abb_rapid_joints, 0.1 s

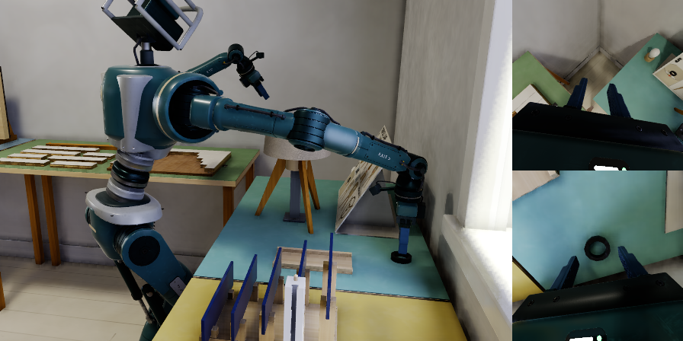R joints 82 63 -108 52 104 -69 38, 471 -583 48, 0 1 -100, 79 61 0, 72. L joints 83 43 -58 91 -121 88 25, 621 252 348, 63 -1 -78, -19 -97 -15, 38. Torso joints 394. Base. Camera -495 -1278 553, 56 79 -27, 82 -58 1
T_ROB_R: MoveAbsJ [82.2,63.5,-107.8,51.5,103.6,-68.8,38.4], vmax, fine, tool0;
T_ROB_R: g_MoveTo 72.4;
T_ROB_L: MoveAbsJ [83.3,42.9,-57.6,90.6,-121.4,87.9,24.7], vmax, fine, tool0;
T_ROB_L: g_MoveTo 37.7;
Set_torso [393.5];
Set_base [0.0,0.0,0.0];

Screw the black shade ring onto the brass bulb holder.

T_ROB_R: MoveAbsJ [78.8,61.8,-107.2,48.9,104.8,-66.5,39.7], vmax, fine, tool0;
Set_base [-0.2,0.1,0.0];
